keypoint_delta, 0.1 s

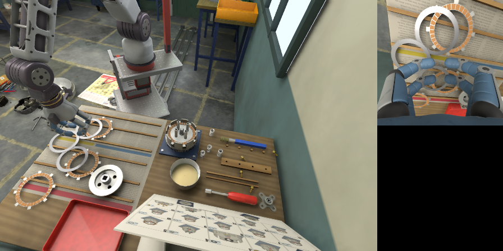R -382 553 410, 7 100 1, 100 -7 5, 16, tips 19 -16 131, 18 16 130, -18 16 130, -18 -16 131. Camera 626, 4 77 64, 100 -5 0

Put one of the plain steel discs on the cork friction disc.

R451511502501499502492501497t500500500i500500501m500500500r500500500
